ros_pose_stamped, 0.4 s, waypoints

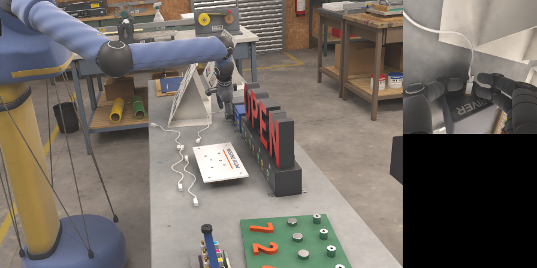R 847 -279 38, 6 50 -87, -7 87 49, 25, tips 0 -24 158, 15 23 160, -15 23 160. Base. Camera 570 -2105 673, 8 93 -37, 99 -12 -8
pose: {position: {x: 0.8468, y: -0.2790, z: 0.0384}, orientation: {x: -0.024, y: 0.965, z: 0.257, w: 0.036}}
gripper: {position: 0.0247}
thumb: {thumb_x: 0.0000, thumb_y: -0.0244, thumb_z: 0.1583}
index: {index_x: 0.0152, index_y: 0.0227, index_z: 0.1599}
middle: {middle_x: -0.0152, middle_y: 0.0230, middle_z: 0.1600}
base: {forward: 0.0000, left: 0.0000, turn_left: 0.000}

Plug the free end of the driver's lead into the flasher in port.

pose: {position: {x: 0.7943, y: -0.3395, z: 0.0621}, orientation: {x: 0.167, y: 0.967, z: 0.172, w: 0.088}}
gripper: {position: 0.0230}
thumb: {thumb_x: 0.0000, thumb_y: -0.0245, thumb_z: 0.1582}
index: {index_x: 0.0152, index_y: 0.0227, index_z: 0.1600}
middle: {middle_x: -0.0152, middle_y: 0.0231, middle_z: 0.1602}
